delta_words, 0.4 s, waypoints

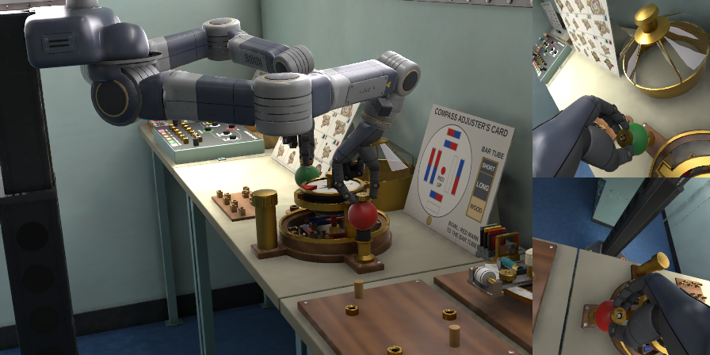R 157 438 1445, 21 98 -4, -96 21 19, 23, tips 16 28 125, 24 66 125, 7 67 126, -10 40 66, -21 39 60. L 65 439 1749, -2 98 -21, -7 -21 -98, 24, tips 15 -27 125, 24 -66 125, 6 -66 126, -10 -40 66, -22 -39 59. Base. Camera 588, -2 26 96, 100 6 0

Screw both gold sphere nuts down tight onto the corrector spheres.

R down 1 away 1 cw 26 close 16t501509497i499498500m500495498r500500498l500500498 L right 1 cw 26 close 4t500500500i500501500m500508499r500500499l500500500 B500500501
